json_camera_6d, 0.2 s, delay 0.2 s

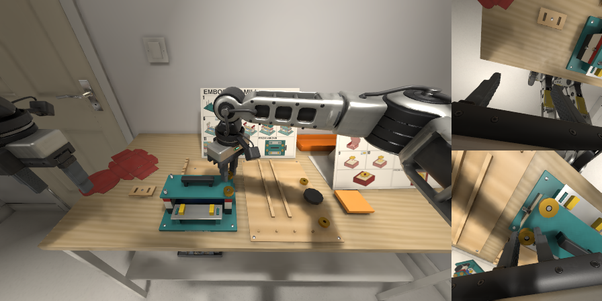R 8 70 444, -1 80 60, -70 43 -58, 25. L -336 73 308, 0 79 61, 100 0 1, 87. Base. Head 0 37. Camera 436, 0 -80 -61
{"right": {"position": [0.008, 0.070, 0.444], "rotation": [0.718, 0.424, -0.552, -0.696, 0.429, -0.576], "gripper": 0.025}, "left": {"position": [-0.336, 0.073, 0.308], "rotation": [-0.007, -0.609, 0.793, 1.000, -0.004, 0.006], "gripper": 0.087}, "base": [0.000, 0.000, 0.000], "head": [-0.001, 0.650]}

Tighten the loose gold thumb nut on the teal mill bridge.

{"right": {"position": [0.009, 0.069, 0.444], "rotation": [0.075, 0.605, -0.793, -0.997, 0.040, -0.063], "gripper": 0.000}, "left": {"position": [-0.335, 0.073, 0.308], "rotation": [-0.007, -0.609, 0.793, 1.000, -0.004, 0.006], "gripper": 0.087}, "base": [0.000, 0.000, 0.000], "head": [-0.004, 0.651]}
